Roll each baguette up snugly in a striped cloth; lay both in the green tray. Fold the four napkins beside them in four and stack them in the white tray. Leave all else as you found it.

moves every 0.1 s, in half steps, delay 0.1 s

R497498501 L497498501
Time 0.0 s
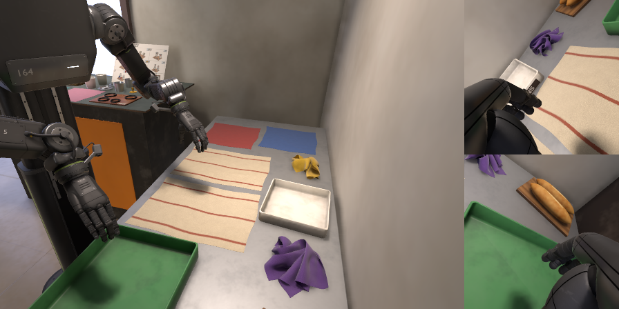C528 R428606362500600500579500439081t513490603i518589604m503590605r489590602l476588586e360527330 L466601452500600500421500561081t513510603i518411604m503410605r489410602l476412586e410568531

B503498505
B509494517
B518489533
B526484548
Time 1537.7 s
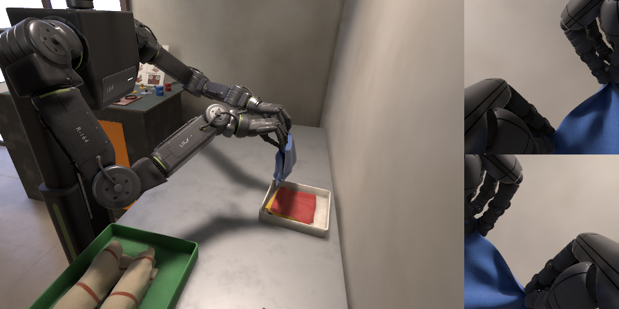C528 R537580417564577499577437506000t513532605i519540605m503542605r490538602l476540592e437585368 L543580440555577469436563544000t510466604i517456606m503453605r489462602l476460592e463564527

R448492470506502517500 L449490468506502517500
R440490464506504522500 L443488462507504520500
R437490461506504522500 L440488460507504523500
R436490462505504524500 L439490462507504523500
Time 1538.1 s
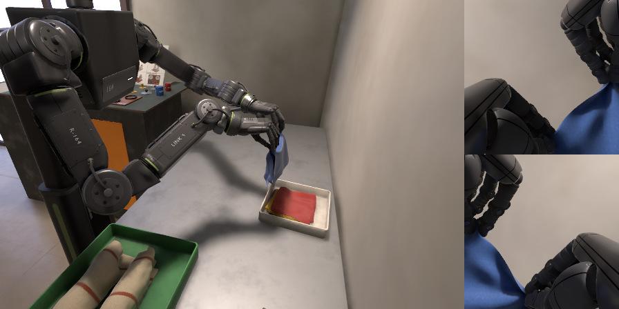C528 R529579412556583501583444503000t513532605i519540605m503542605r490538602l476540592e434584363 L535579435548583471431556546000t510466604i517456606m503453605r489462602l476460592e465562527

R438490463506504522500 L441490463507504523500
R447490469505504519500 L448492467507504520500
R455492474504502516500 L458492473504504516500
R467494481504502514500 L467494481504502514500
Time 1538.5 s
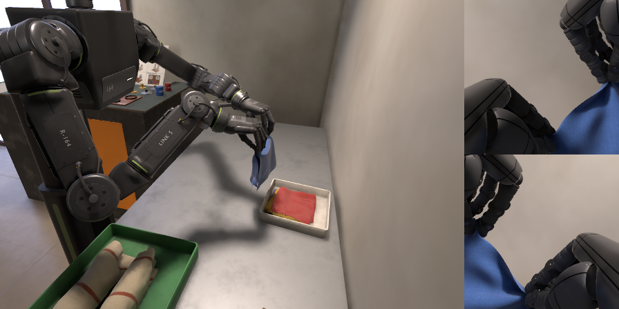C528 R519578406545589503589455499000t513532605i519540605m503542605r490538602l476540592e430584358 L526578429536589473426545550000t510466604i517456606m503453605r489462602l476460592e468560523

R476496486 L478496487
hold
R493498496501500503500 L492498498
hold
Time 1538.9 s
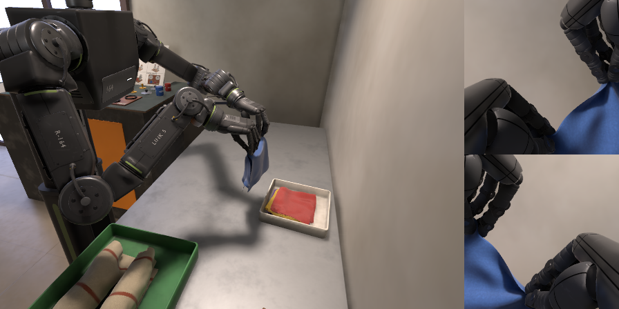C528 R514577404540592504592460498000t513533605i519540605m503542605r490538602l476540592e428584356 L521577426530592474424540551000t510466604i517456606m503453605r489462602l476460592e469560521

hold
hold
hold
B499503498
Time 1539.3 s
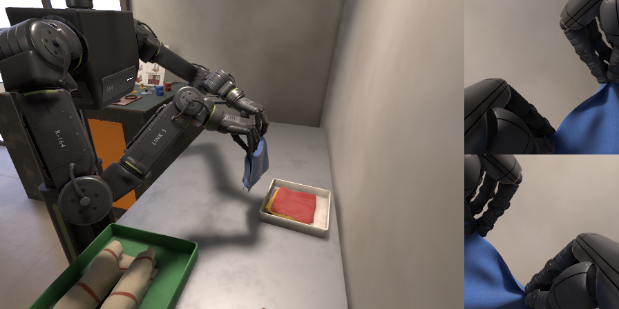C528 R514577403539592504592461498000t513533605i519541605m503542605r490538602l476540592e428584355 L521577426530592474424540551000t510466604i517456606m503453605r489462602l476460592e469560521

B498509491
R496498502 B497518482
B495528473
B493537464
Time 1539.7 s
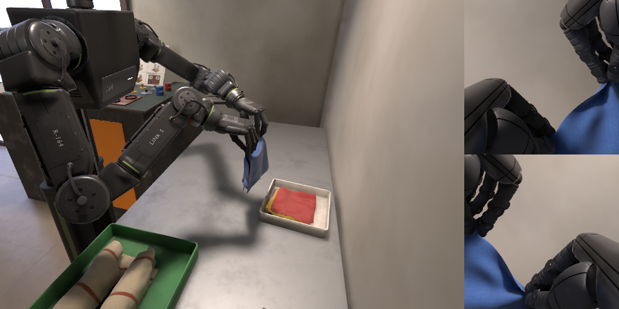C528 R513577403539592504592461495000t513533605i519541605m503542605r490538602l476540592e426584358 L520577426530592474425539553000t510466604i517456606m503453605r489462602l476460592e471560523

B492544457
B491551450
B490557445
B490561440
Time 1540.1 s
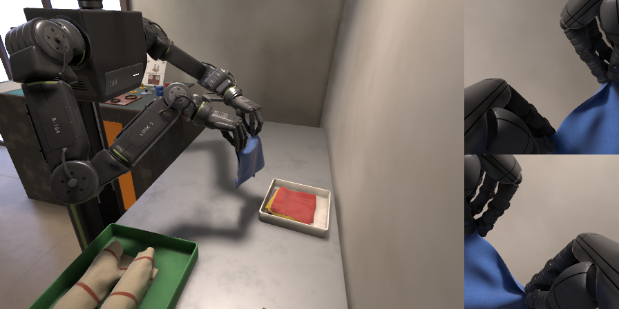C528 R506577408540592498591461484000t513533605i519540605m503542605r490538602l476540592e414584374 L516577429526592470432540562000t510466604i517456606m503454605r489462602l476460592e480560531

B490564437
B490566436
B490567435
Li499517492 B490566436
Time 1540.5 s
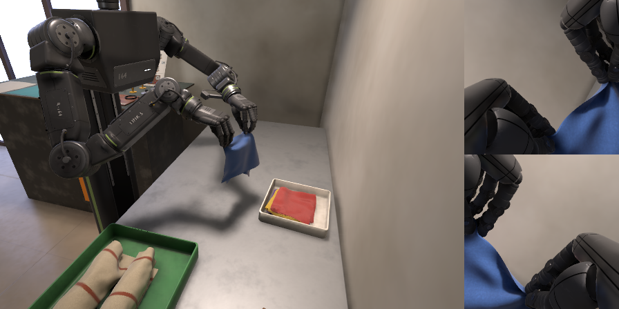C528 R497577415539592491586461467000t513533605i519540605m503542605r490538602l476540592e401584398 L512577434520592466445540574000t510466604i517456606m503454605r489462602l476460592e495560541

B490563438
B490559442
B491555447
B491549453
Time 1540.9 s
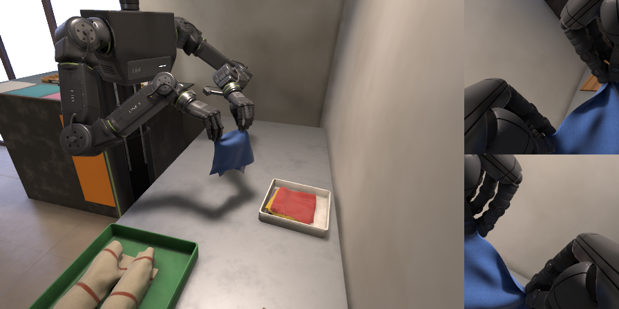C528 R491577423536592484578461452000t512533605i519540605m503542605r490538602l476540592e393584425 L509577440513592462460540583000t511466604i518456606m503454605r489462602l476460592e512560547

B492541460
B494533467
B496524476
B497515485
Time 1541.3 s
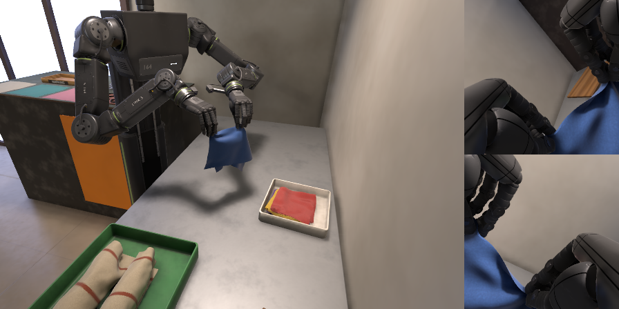C528 R487577430534592479572461443000t512533605i519540605m503542605r490538602l476540592e390584443 L507577444508592461470540587000t511466604i518456606m503454605r489462602l476460592e523560550

B498506494
hold
hold
hold
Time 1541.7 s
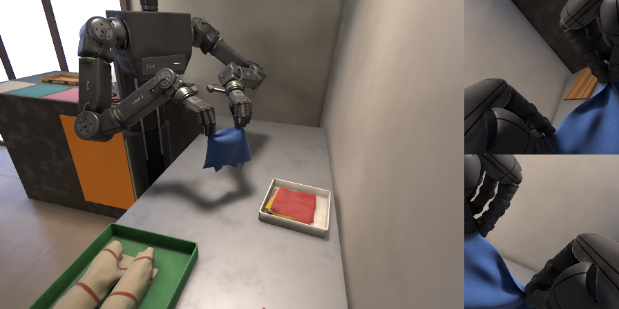C528 R486577431533592479570461441000t512533605i519540605m503542605r490538602l476540592e389584447 L506577444507592461473540588000t511466604i518456606m503454605r489462602l476460592e526560550

hold
hold
hold
hold
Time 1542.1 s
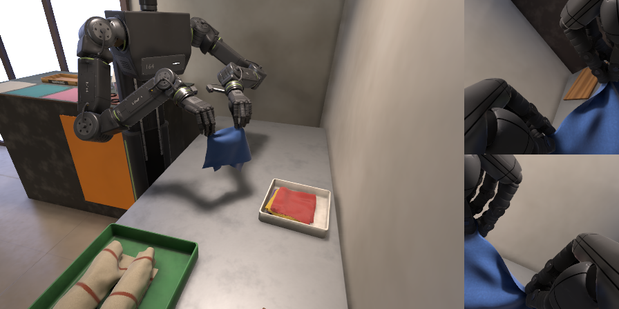C528 R486577431533592479570461441000t512533605i519540605m503542605r490538602l476540592e389584447 L506577444507592461473540588000t511466604i518456606m503454605r489462602l476460592e526560551

hold
hold
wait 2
R499500502501500498500
R499504502503500495500 L497498501501500498500
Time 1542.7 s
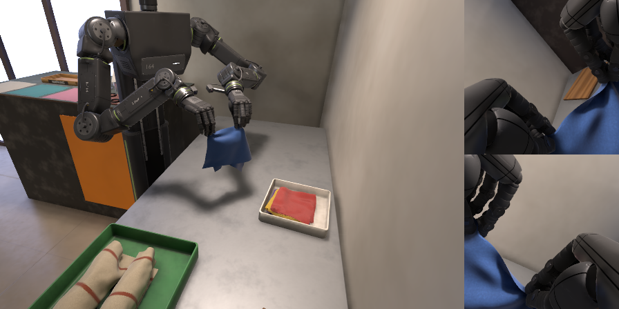C528 R486577431533592479570461441000t512533605i519540605m503542605r490538602l476540592e389584447 L506577444507592461473540588000t511466604i518456606m503454605r489462602l476460592e526560551

R499508502506500490500 L497498501502500497500
R498512503509500484500 L497498501503500495500
R498516503511500481500 L497498501503500495500
R498522503513502478500 L499498502503500495500
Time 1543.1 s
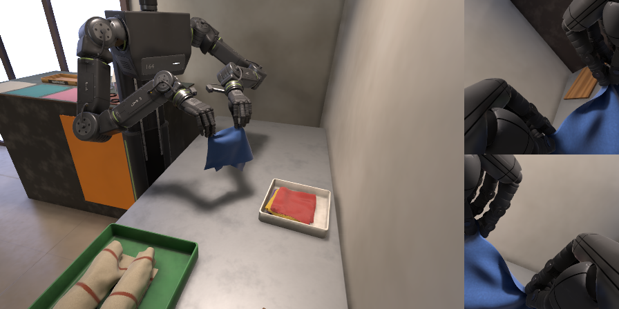C528 R487578431538591481568459440000t512533605i519540605m503542605r490538602l476540592e387585449 L506577444509592462473539588000t511466604i518456606m503454604r489462602l476460592e526560550

R499524502516502477500 L499498502504502493500
R499524502517502475500 L497498501504502493500
R499524502515500474500 L497498501504502493500
R499524502515500474500 L497498501506500494500
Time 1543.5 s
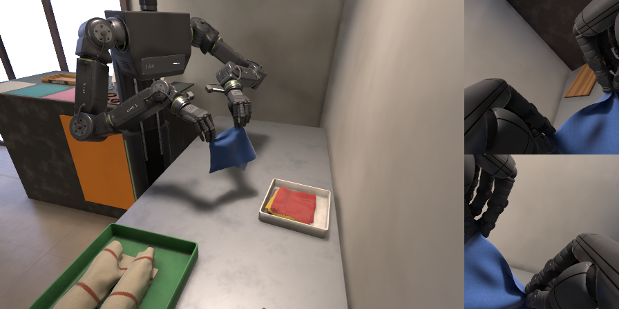C528 R487582432549587489563456435000t512533605i519540605m503542605r490538602l476540592e382587453 L506577444512592464475538589000t511466604i518456606m503454604r489462602l476460592e526559549

R500524504515500474500 L496498502506500494500
R501524505515500474500 L496498502504500493500
R503524506515500474500 L496498502504500493500
R505522508518500473500 L497500501505500491500
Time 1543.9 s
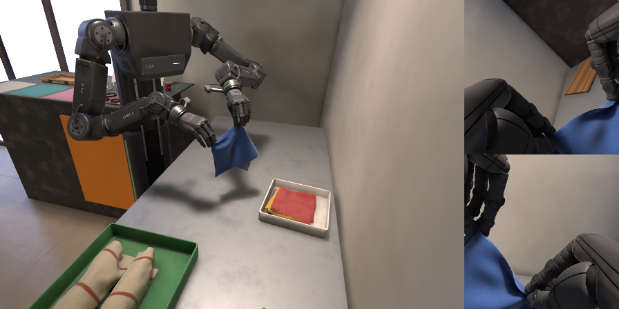C528 R488586432561579497556454431000t512533605i519540605m503543605r490538602l476540592e377588458 L506577444515593466477536590000t511466604i518456606m503454604r489462602l476460592e526559548

R508522507518500473500 L497498501505500491500
R508522507517500475500 L499498502505500491500
R508522507515502474500 L499498502504500493500
R508520510515502474500 L497498501504500493500
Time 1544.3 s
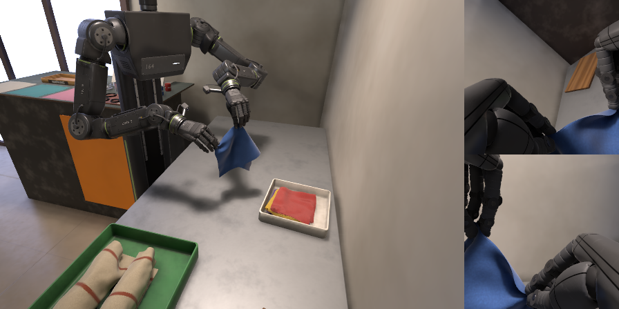C528 R489590433572569504549453427000t512533604i519540605m503543605r490538602l476540592e375590464 L506577444519593469478535591000t511466604i518456606m503454604r489462602l476460592e526558546

R508520510515500474500 L497498501504500493500
R508520510517500475500 L497498501504500493500
R508520507516500477500 L497500501504500493500
R506518506512500479500
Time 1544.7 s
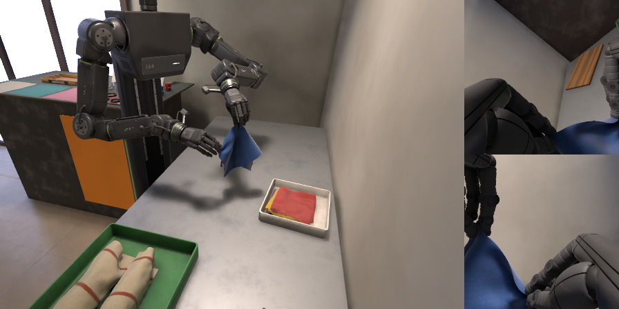C528 R491593435581557510542453422000t511534604i519540605m503543605r490538602l476540592e375591470 L506577444523593471480534592000t511466604i518456606m503454604r489462602l476460592e526558544

R506512506509500484500 L499500502505500496500
R504508505506500490500 L499498502
hold
hold
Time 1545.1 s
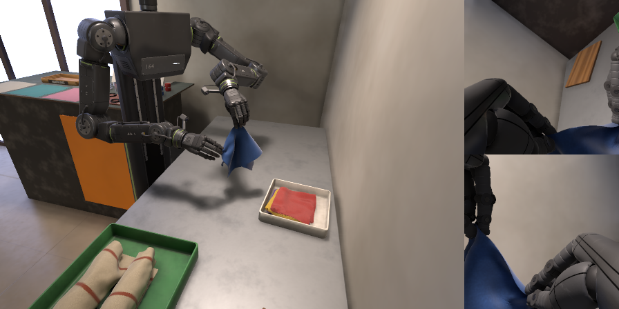C528 R493595435587548513538454419000t511534604i519540605m503543605r490538602l476540592e376592473 L506577444525593473481532593000t511466604i518456606m503454604r489462602l476460592e526557543

hold
hold
hold
hold
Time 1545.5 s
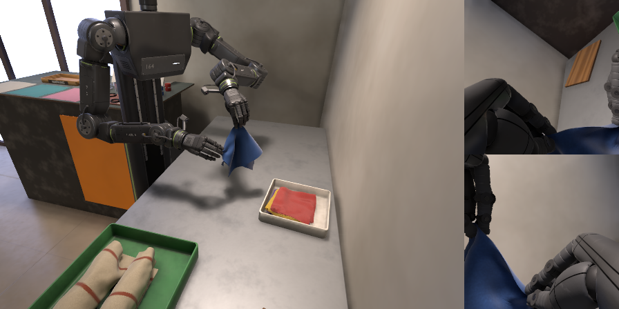C528 R493595435587547514537455419000t511534604i519540605m503543605r490538602l476540592e376592473 L506577444525593474481532593000t511466604i518456606m503454604r489462602l476460592e526557543

hold
hold
hold
hold
R497492501 L497492501
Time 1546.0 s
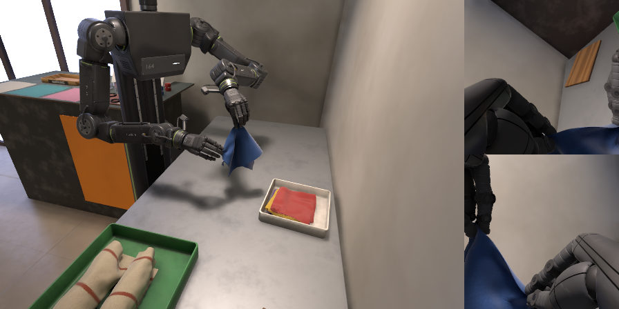C528 R493595435587547513537455419000t511534604i519540605m503543605r490538602l476540592e376592473 L506577444525593474481532593000t511466604i518456606m503454604r489462602l476460592e526557543

R494482499 L494482499
R491466495 L491466495
R489452491 L489450491
R488440488 L487438487
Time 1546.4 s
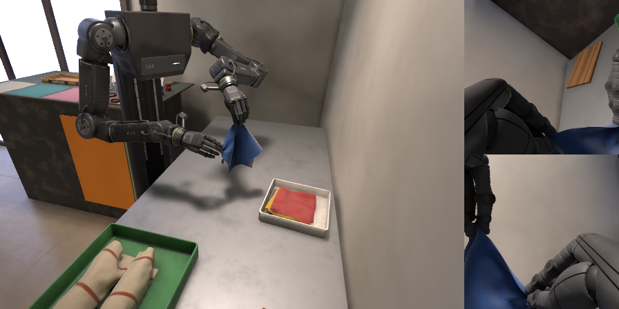C528 R492592435587547513537455419000t511534604i519540605m503543605r490538602l476540592e375592472 L505574443525593474481532593000t511466604i518456606m503454604r489462602l476460592e526556542

R487434487 L487432487e509464466
R487432487501500498500 L486432489e513452466
R487436490e494490464 L486436489e516442470
R489450491 L489448491e514446473
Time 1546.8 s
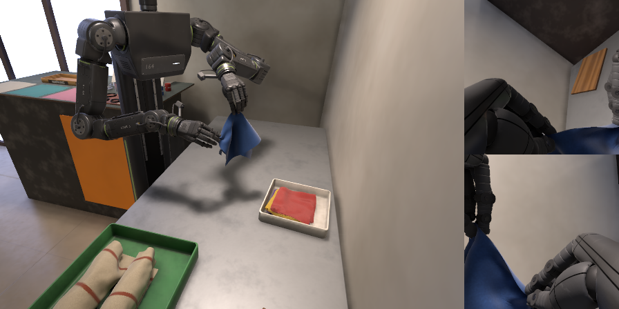C528 R490582432587547514537455419000t511534604i519540605m503543605r490538602l476540592e374591468 L503563441525593474481532593000t511466604i518456606m503454604r489462602l476460592e527551537

R491464495 L491462495e512456484
R495478497
hold
hold
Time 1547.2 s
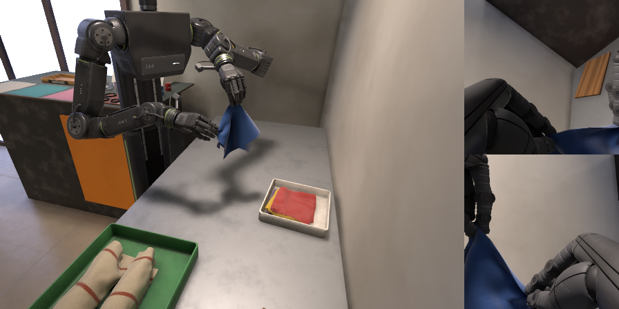C528 R489576431587547514537455419000t511534604i519540605m503543605r490538602l476540592e373589464 L502557440526593474481532593000t511466604i518456606m503454604r489462602l476460592e529543533

hold
L499498502
hold
hold
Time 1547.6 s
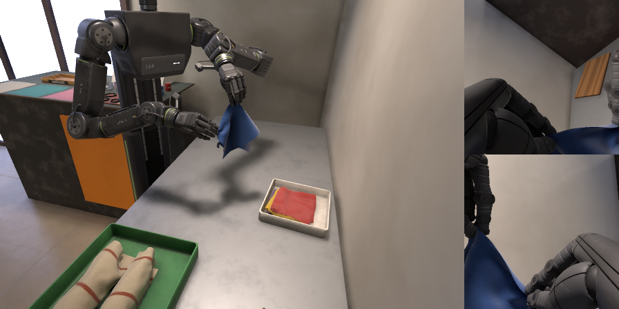C528 R489576431587547514537455419000t511534604i519540605m503543605r490538602l476540592e373589464 L502557440525593474481532593000t511466604i518456606m503454604r489462602l476460592e529543533

Le504490500
R497498501 L500496504t504484493i499512495m500501499r499496501l499496501
R497496501 L501494505t502502499i500495500m500490501r499485502l497486502
R497494498 L500492507t502519501i500481500m500481501r498476501l499476501
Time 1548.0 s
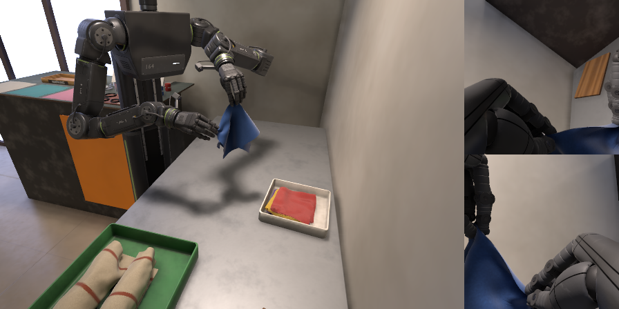C528 R489575431587547514537455419000t511534604i519540605m503543605r490538602l476540592e373589463 L502557440525593474481532593000t511466603i518456606m503453605r489460603l476458593e530542533

R495492497 L500492507t501524501i499478499r501476499l501477499
R493490496 L501492510t500521501i499481499m500488500
R492488493500502500500 L500492512497500501500t500510500i500491499r502492498l502493498
R491488492500506500500m501491496 L502492513495500501500t500503500l501496499
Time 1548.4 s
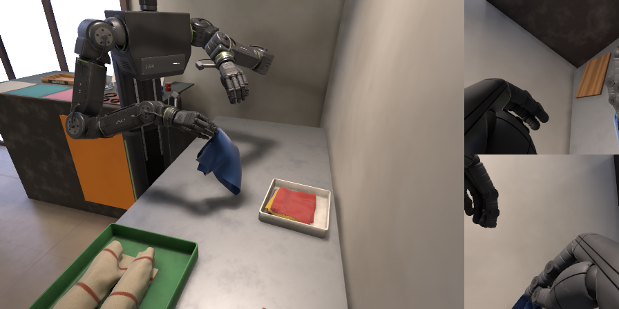C528 R488574430587547514537455419000t512538603i518536603m503545606r490538602l476540592e373589463 L503556441525593474481532593042t512488604i517433605m503434605r489434603l476433592e530541534

R490486489501512498500t504520490 L501494514491498507500
R490484489502516497500 L502496517487498511500
R489482487505522496500 L502498520482496515500
R489480484505528496500 L501502522475496518500e504524544
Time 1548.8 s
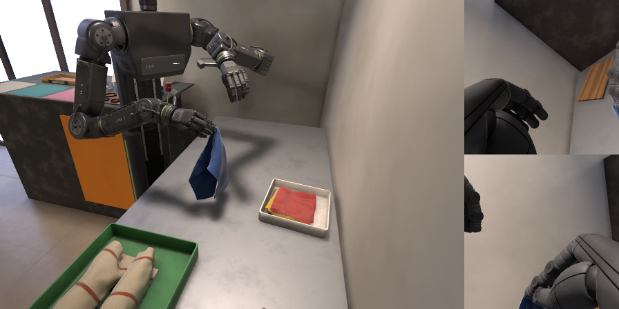C528 R487572428588546508531455416000t511538603i518536603m503545607r490538602l476540592e374590465 L503555443522592469478536591045t512490604i518432605m503432605r490432602l477430592e531542537

R488478481506534494500e546520567 L501504522472494520500
R486476480506538494500e547516562 L500506523471494522500
R487478478508540495500e549512555 L500506523470494524500
R487478478508540495500e550508548 L501508522470494524500
